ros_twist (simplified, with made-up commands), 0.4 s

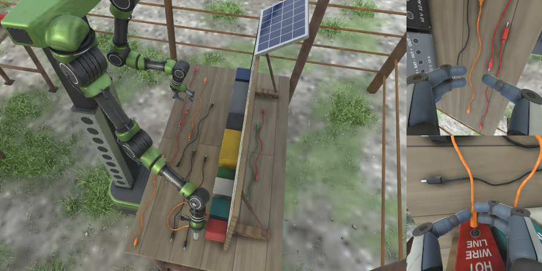R 521 -489 898, 0 10 -100, -5 99 10, 5, tips 0 -13 127, 12 8 130, -12 11 131. L 321 193 972, 38 -3 -92, -92 0 -38, 24, tips 0 21 129, 12 -20 131, -12 -20 130. Base. Camera 612 -872 2248, -10 55 -83, 98 18 0

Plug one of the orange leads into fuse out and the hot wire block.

right_twist: {linear: {x: 0.021, y: 0.001, z: 0.002}, angular: {x: 0.00, y: 0.00, z: 0.00}}
right_gripper: {position: 0.000}
right_thumb: {thumb_x: 0.000, thumb_y: 0.000, thumb_z: 0.000}
right_index: {index_x: 0.000, index_y: 0.000, index_z: 0.000}
right_middle: {middle_x: 0.000, middle_y: 0.000, middle_z: 0.000}
left_twist: {linear: {x: -0.001, y: 0.000, z: 0.000}, angular: {x: 0.00, y: 0.00, z: 0.00}}
left_gripper: {position: 0.025}
left_thumb: {thumb_x: 0.000, thumb_y: 0.000, thumb_z: 0.000}
left_index: {index_x: 0.000, index_y: 0.000, index_z: 0.000}
left_middle: {middle_x: 0.000, middle_y: 0.000, middle_z: 0.000}
cmd_vel: {linear: {x: 0.000, y: 0.000}, angular: {z: 0.000}}
